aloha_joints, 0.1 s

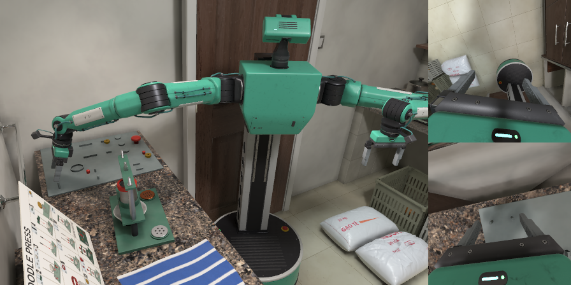R joints 105 39 109 72 85 53 -46, 320 -919 73, 13 -31 -94, -92 -40 0, 90. L joints 84 68 -72 126 96 -101 58, 448 316 189, 0 0 -100, 0 -100 0, 110. Torso joints 684. Base. Camera 1448 -392 814, -88 7 -47, 7 100 3
[1.469, 1.191, -1.260, 2.200, 1.668, -1.767, 1.014, 1.00, 1.826, 0.677, 1.896, 1.264, 1.478, 0.926, -0.810, 0.82, 0.684, 0.000, 0.000, 0.000]

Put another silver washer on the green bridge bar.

[1.469, 1.190, -1.260, 2.199, 1.668, -1.767, 1.014, 1.00, 1.824, 0.682, 1.898, 1.260, 1.481, 0.922, -0.813, 0.82, 0.684, 0.000, 0.000, 0.000]
